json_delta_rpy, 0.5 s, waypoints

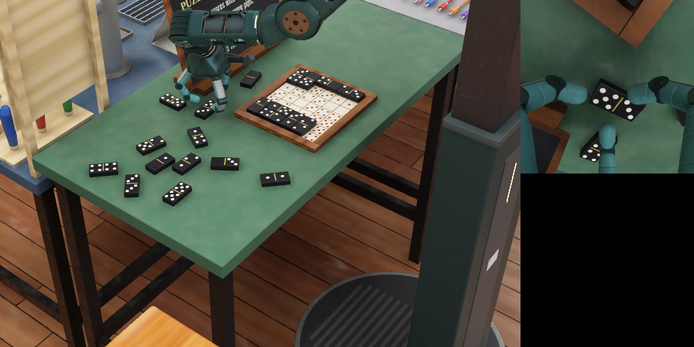R 521 87 17, 0 0 -100, -8 100 0, 46, tips 0 -32 137, 27 16 136, -27 16 136. Base. Camera -582 1295 1168, 48 -60 -64, -79 -62 0

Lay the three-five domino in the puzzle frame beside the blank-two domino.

{"arm": {"position": {"x": -0.4, "y": -0.1, "z": -8.1}, "rotation": {"roll": 0.0, "pitch": -0.1, "yaw": 0.2}, "thumb": {"thumb_x": 0.0, "thumb_y": 0.2, "thumb_z": 0.2}, "index": {"index_x": -0.4, "index_y": -0.1, "index_z": 0.3}, "middle": {"middle_x": 0.0, "middle_y": 0.1, "middle_z": 0.6}}, "base": {"forward": 0.1, "left": 0.0, "turn_left": 0.0}}
